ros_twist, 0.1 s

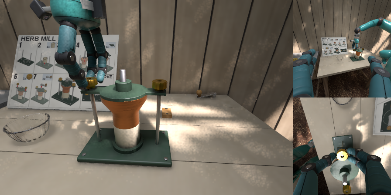R 467 -49 171, -1 1 -100, 83 -55 -2, 27, tips 0 -23 145, 12 21 146, -12 22 147. L 248 439 375, 68 -72 -11, -73 -69 0, 126, tips 0 75 145, 12 -74 147, -12 -74 147. Base. Head -26 23. Camera 191 -41 234, 83 -41 -39, -44 -90 0

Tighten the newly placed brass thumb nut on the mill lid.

right_twist: {linear: {x: -0.002, y: -0.004, z: 0.003}, angular: {x: 0.04, y: -0.02, z: 2.04}}
right_gripper: {position: 0.029}
right_thumb: {thumb_x: 0.000, thumb_y: 0.000, thumb_z: 0.000}
right_index: {index_x: 0.000, index_y: 0.011, index_z: 0.000}
right_middle: {middle_x: 0.000, middle_y: 0.000, middle_z: 0.000}
left_twist: {linear: {x: 0.000, y: 0.000, z: 0.000}, angular: {x: 0.00, y: 0.00, z: 0.00}}
left_gripper: {position: 0.126}
left_thumb: {thumb_x: 0.000, thumb_y: 0.000, thumb_z: 0.000}
left_index: {index_x: 0.000, index_y: 0.000, index_z: 0.000}
left_middle: {middle_x: 0.000, middle_y: 0.000, middle_z: 0.000}
cmd_vel: {linear: {x: 0.000, y: 0.000}, angular: {z: 0.00}}
head: {pan: 0.00, tilt: 0.00}
